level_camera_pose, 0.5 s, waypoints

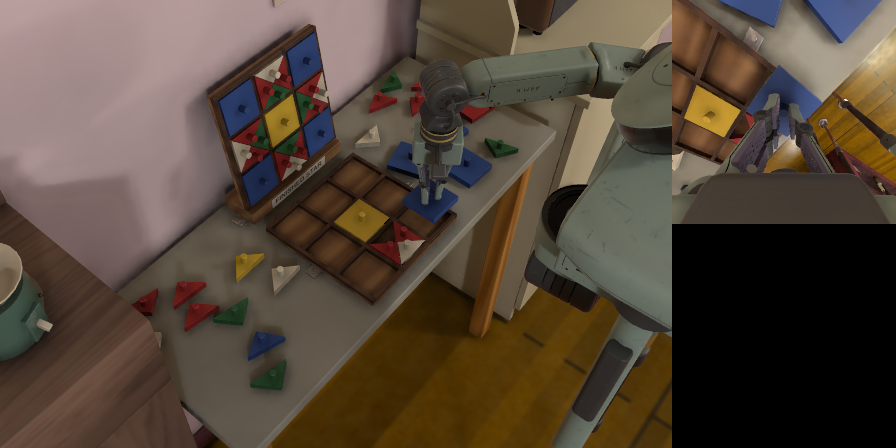R 164 1053 941, 1 100 1, 100 -1 -7, 10. Base. Camera 1133, -1 77 63, 100 1 0
R541763485501600501600499493010 B500500500

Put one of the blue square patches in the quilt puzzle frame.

R538769482500600500600500493000
